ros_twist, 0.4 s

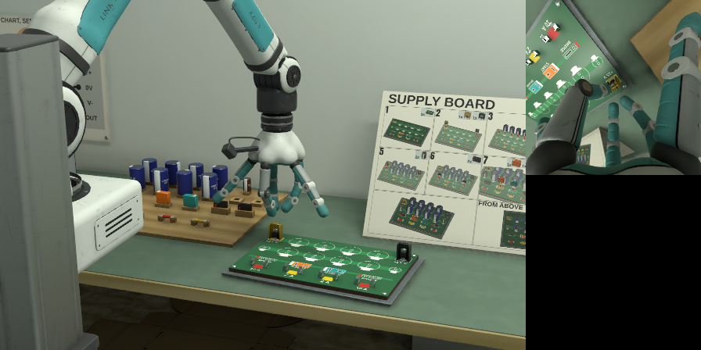R 552 -177 79, -6 -1 -100, 99 -12 -5, 21, tips 0 -19 147, 110 -35 132, 11 15 147, -11 15 147, -112 -36 130. Base. Camera -863 -684 607, 89 34 -30, 35 -94 -1

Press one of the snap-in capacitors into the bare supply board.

twist: {linear: {x: 0.000, y: 0.000, z: 0.000}, angular: {x: 0.00, y: 0.00, z: 0.00}}
gripper: {position: 0.091}
thumb: {thumb_x: 0.000, thumb_y: -0.110, thumb_z: 0.014}
index: {index_x: -0.041, index_y: 0.014, index_z: 0.032}
middle: {middle_x: 0.067, middle_y: 0.093, middle_z: 0.015}
ring: {ring_x: -0.068, ring_y: 0.092, ring_z: 0.015}
little: {little_x: 0.043, little_y: 0.014, little_z: 0.033}
cmd_vel: {linear: {x: 0.000, y: 0.000}, angular: {z: 0.000}}
